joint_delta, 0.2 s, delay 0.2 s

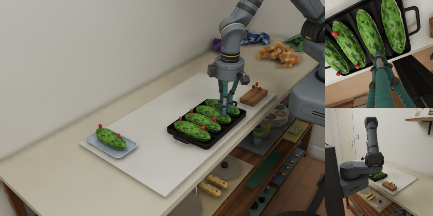R joints 43 -101 33 114 -12 37 29, 368 190 80, 4 2 -100, 37 -93 0, 11. Torso joints 810. Base. Camera -146 1034 671, 61 -61 -51, -73 -68 -6

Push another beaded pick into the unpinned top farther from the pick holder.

R502500508501502490501496 B500500500
